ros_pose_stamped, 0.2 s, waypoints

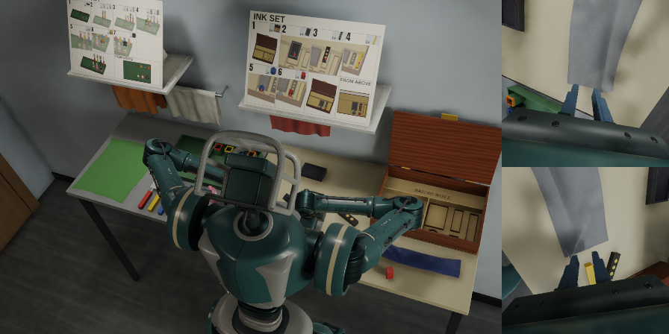R 345 -39 71, 34 0 -94, 94 -1 34, 25. L 350 176 70, 34 -1 -94, -94 0 -34, 26. Base. Camera -568 -419 1512, 56 36 -75, 39 -91 -15
right_pose: {position: {x: 0.3449, y: -0.0390, z: 0.0707}, orientation: {x: 0.699, y: 0.694, z: 0.121, w: 0.122}}
right_gripper: {position: 0.0250}
left_pose: {position: {x: 0.3500, y: 0.1757, z: 0.0703}, orientation: {x: -0.697, y: 0.696, z: -0.124, w: 0.119}}
left_gripper: {position: 0.0257}
base: {forward: 0.0000, left: 0.0000, turn_left: 0.000}

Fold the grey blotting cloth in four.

right_pose: {position: {x: 0.3467, y: -0.0510, z: 0.0747}, orientation: {x: 0.719, y: 0.674, z: 0.123, w: 0.112}}
right_gripper: {position: 0.0280}
left_pose: {position: {x: 0.3516, y: 0.1668, z: 0.0714}, orientation: {x: -0.720, y: 0.675, z: -0.121, w: 0.111}}
base: {forward: 0.0001, left: 0.0000, turn_left: 0.000}
